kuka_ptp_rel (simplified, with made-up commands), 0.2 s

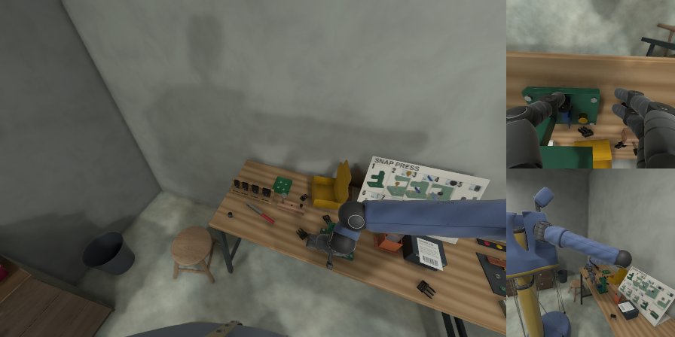R joints 74 46 -114 127 -64 -50 86, 545 -219 42, 33 -4 -94, 17 98 2, 84, tips 0 -56 176, 15 50 178, -15 50 178. Torso joints 864. Base. Camera 134 9 883, 70 15 -70, 20 -98 -1

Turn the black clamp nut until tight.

PTP_REL {A1 -0.02, A2 0.02, A3 0.03, A4 -0.06, A5 0.09, A6 0.06, A7 -0.14}
GRIP(68.3)
SET_thumb({thumb_x 0.0, thumb_y 1.6, thumb_z -0.4})
